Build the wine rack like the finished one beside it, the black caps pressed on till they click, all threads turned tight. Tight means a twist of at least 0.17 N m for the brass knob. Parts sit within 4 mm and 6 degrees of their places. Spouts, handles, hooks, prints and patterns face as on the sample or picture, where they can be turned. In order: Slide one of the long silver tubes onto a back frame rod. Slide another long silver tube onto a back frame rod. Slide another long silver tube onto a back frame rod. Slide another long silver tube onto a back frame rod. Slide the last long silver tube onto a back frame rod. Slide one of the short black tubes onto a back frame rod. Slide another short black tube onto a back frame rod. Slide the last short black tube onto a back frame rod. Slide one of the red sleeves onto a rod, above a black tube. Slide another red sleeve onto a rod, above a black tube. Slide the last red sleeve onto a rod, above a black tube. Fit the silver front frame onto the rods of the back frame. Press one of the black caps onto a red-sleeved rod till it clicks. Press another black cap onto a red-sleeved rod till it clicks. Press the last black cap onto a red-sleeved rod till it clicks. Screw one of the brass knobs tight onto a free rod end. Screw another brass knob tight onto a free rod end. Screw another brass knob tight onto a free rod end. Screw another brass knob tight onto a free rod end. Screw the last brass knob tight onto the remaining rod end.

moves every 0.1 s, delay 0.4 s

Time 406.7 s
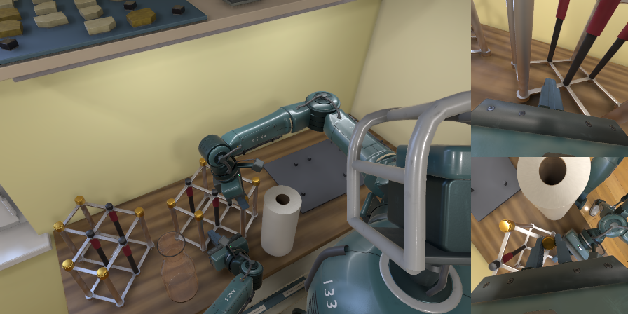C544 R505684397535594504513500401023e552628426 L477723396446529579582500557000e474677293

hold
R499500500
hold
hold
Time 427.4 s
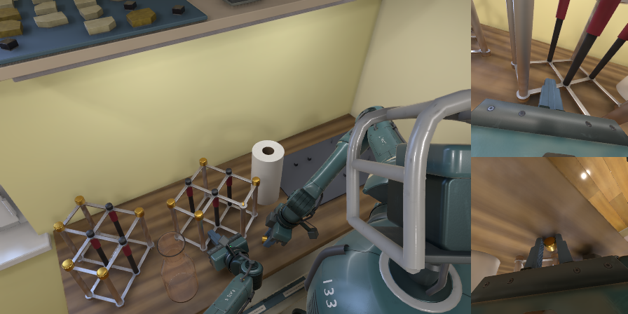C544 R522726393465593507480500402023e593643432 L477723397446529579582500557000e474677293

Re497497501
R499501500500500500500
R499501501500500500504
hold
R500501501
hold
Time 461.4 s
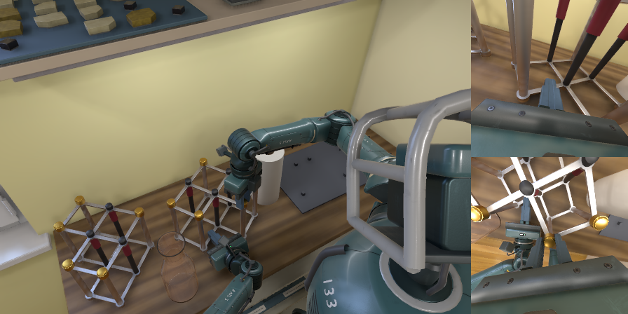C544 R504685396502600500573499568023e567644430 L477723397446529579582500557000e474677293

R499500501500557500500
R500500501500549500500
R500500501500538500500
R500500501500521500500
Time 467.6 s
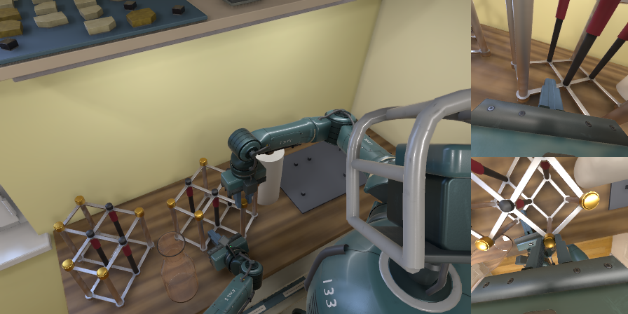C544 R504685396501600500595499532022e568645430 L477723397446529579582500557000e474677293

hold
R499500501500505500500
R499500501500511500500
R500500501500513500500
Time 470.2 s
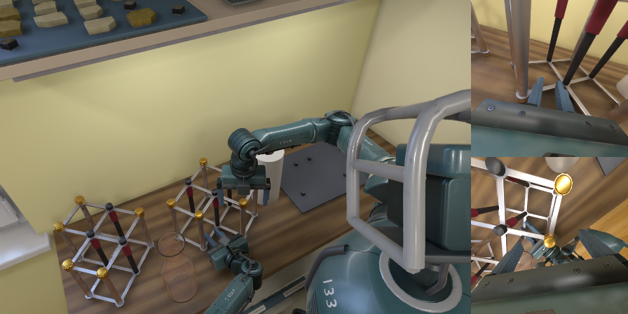C544 R504685396501600500600499499109e568645430 L478723397446529579582501557023e474677293

R502476506499497500500e503479504 L502489492
R507472520497488500500 L511480484
R514475535496479499500 L519478476
R519482545494474499500 L524485470e492500485
R520487548494472498500 L524491468e495502486
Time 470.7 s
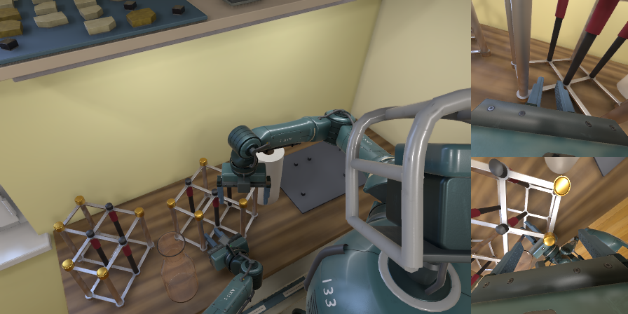C544 R504680397501600500600499500109e568642431 L478722395446531578582501557024e473676292

R521492550494471498500 L521496472
R521496550495470497500 L515500480
R521499551495470496500e514491501 L508501490
R520500549496471496500e510487501 L503501496
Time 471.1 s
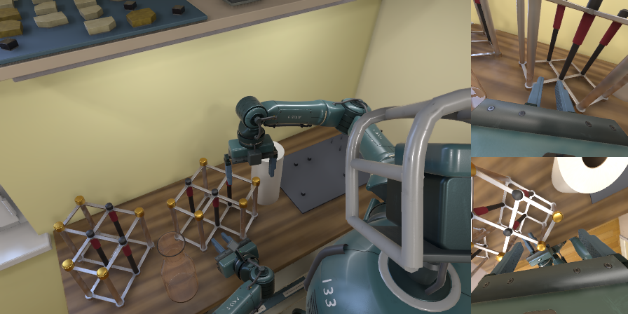C544 R511671414504600492594499533109e579636433 L486715384446532578582500557024e469676286

R517502539497477497500e506488501
R511506526499484497500e502493501
R505505513500491498500e499497500
hold
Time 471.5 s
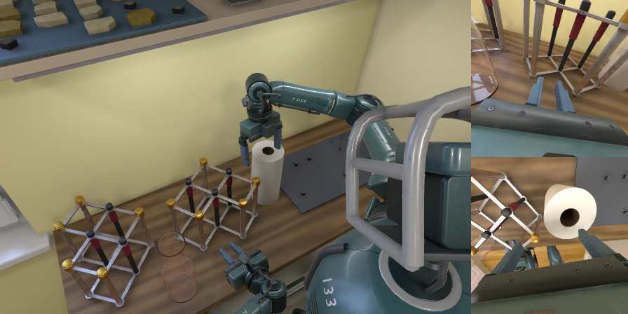C544 R521670434513598487573500569109e586633433 L490714378446532578582500557024e469677284

R500500500
hold
hold
hold
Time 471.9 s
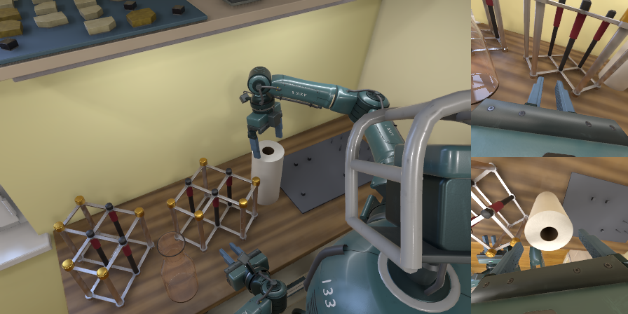C544 R524672441517598487561500579109e586631433 L490714378446532578582501557024e469678284

hold
R500499500
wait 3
R500506499
R501512499
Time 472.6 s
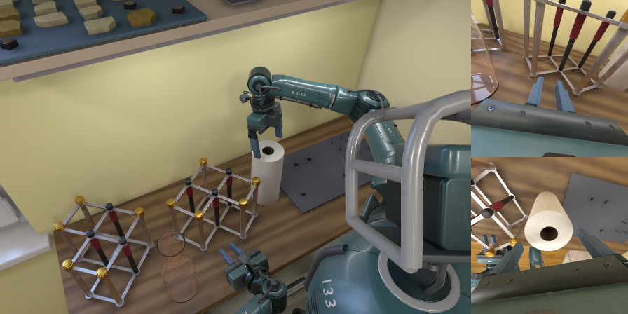C544 R524671441517598487561499579109e586631433 L490714378446532578582501557024e469678284

R502519499
R501523499
R500524500
R500523500
R500517500
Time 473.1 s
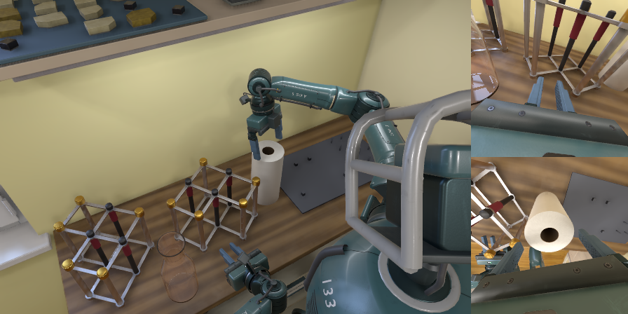C544 R524674441517598487561499579109e587632433 L490714378446532578582500557024e469678284

R500511500
R500505500
hold
hold
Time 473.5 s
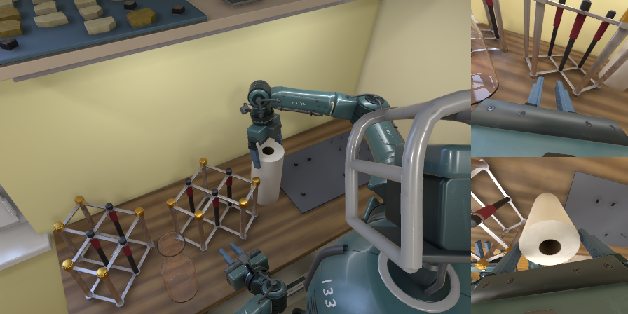C544 R524684440517598487561499579109e588635433 L490714378446532578582500557024e469678284

hold
R500500500500500500497
hold
R500500500500500500497
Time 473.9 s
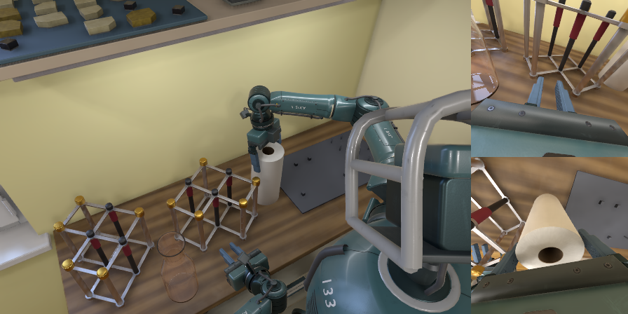C544 R524686440517598487561499579109e588635433 L490714378446532578582500557024e469678284

R500500500500500500497
R500500500500500500497
R500500500500500500497
R500500500500500500497
R500500500500500500497
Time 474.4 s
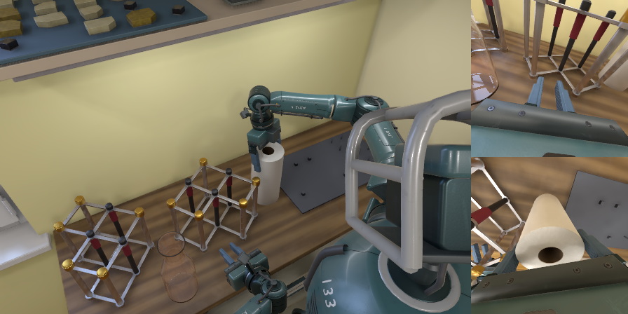C544 R524686440517598487561499579103e588635433 L490714378446532578582500557024e469678284

R500500500500500500497
hold
R500500500500500500497
R500500500500500500497
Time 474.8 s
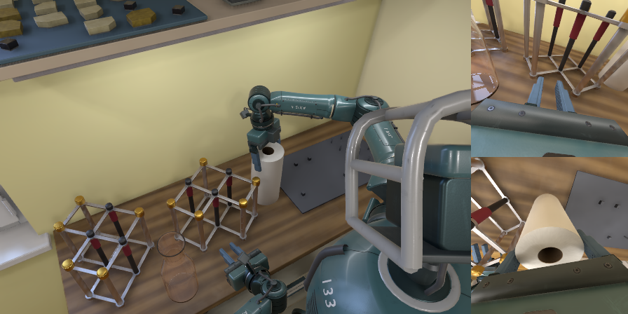C544 R524686440517598487561499579099e588635433 L490715378446532578582501557024e469678284

R500500500500500500497
R500500500500500500497
R500500500500500500497
R500500500500500500497
R500500500500500500497
R500498499
R501493499
R505487494
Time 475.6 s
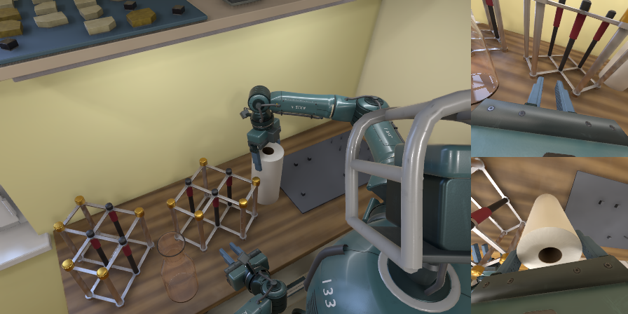C544 R524686440517598487561499579093e588635433 L490715378446532578582500557024e469678284

R512485486
R520487478
R525492472
R527497469
R527499466
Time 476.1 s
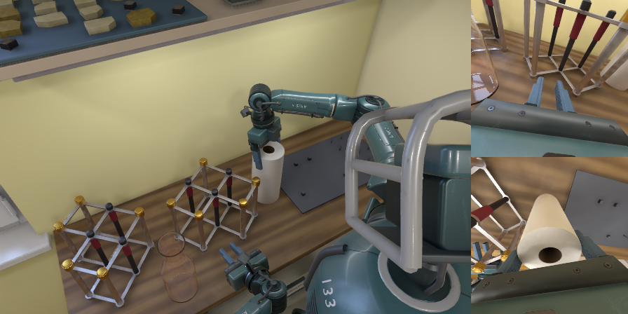C544 R526683439517598487561499579092e590634433 L490715378446532578582500557024e469678284

R522500464
R514500461
R504500459
R495499458
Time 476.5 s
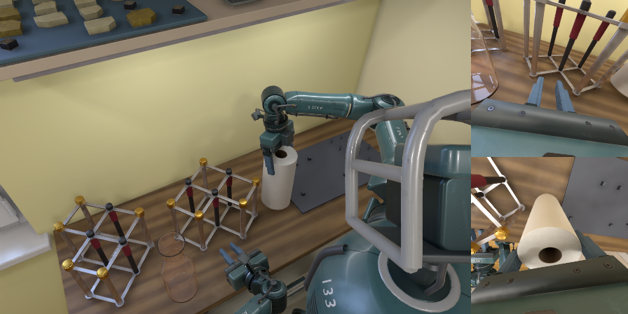C544 R535680427517598488561499579092e601633431 L490715378446532578582500557024e469678284

R488500459
R485502459e472502505
R486507464
R489512473
